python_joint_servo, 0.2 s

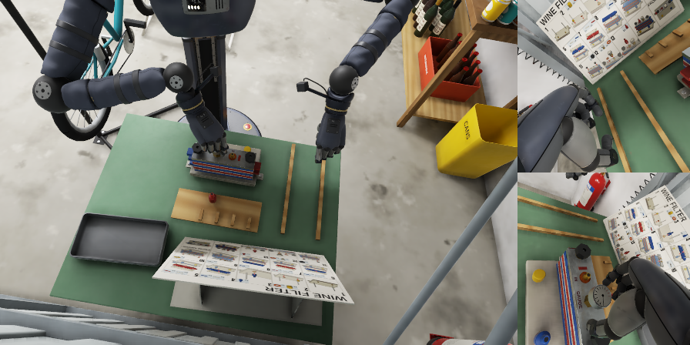R joints 52 36 -75 129 30 -80 55, 416 -33 956, 0 0 -100, 86 50 0, 38, tips 15 10 125, 15 83 126, 6 43 74, -10 40 66, -21 39 59. L joints 70 71 -90 120 50 -47 43, 490 262 952, 0 0 -100, -94 34 0, 18, tips 17 -24 106, 17 -70 108, 7 -44 74, -10 -40 66, -21 -39 60. Torso joints 765. Camera 892 -66 1751, -41 16 -90, 21 97 8
right.servo_j([0.908, 0.627, -1.309, 2.247, 0.527, -1.394, 0.962])
right.gripper.move(0.038)
right.move_thumb(0.015, 0.010, 0.125)
right.move_index(0.015, 0.083, 0.126)
right.move_middle(0.006, 0.043, 0.074)
right.move_ring(-0.010, 0.040, 0.066)
right.move_little(-0.021, 0.039, 0.059)
left.servo_j([1.228, 1.236, -1.577, 2.086, 0.870, -0.814, 0.744])
left.gripper.move(0.018)
left.move_thumb(0.017, -0.024, 0.106)
left.move_index(0.017, -0.070, 0.108)
left.move_middle(0.007, -0.044, 0.074)
left.move_ring(-0.010, -0.040, 0.066)
left.move_little(-0.021, -0.039, 0.060)
torso.move(0.765)

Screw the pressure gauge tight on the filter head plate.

right.servo_j([0.918, 0.644, -1.311, 2.241, 0.563, -1.346, 0.902])
right.gripper.move(0.034)
right.move_thumb(0.015, 0.013, 0.125)
right.move_index(0.015, 0.079, 0.126)
right.move_middle(0.006, 0.044, 0.074)
left.servo_j([1.228, 1.238, -1.577, 2.086, 0.870, -0.813, 0.743])
left.gripper.move(0.019)
left.move_thumb(0.017, -0.023, 0.107)
left.move_index(0.017, -0.071, 0.108)
left.move_little(-0.022, -0.039, 0.060)
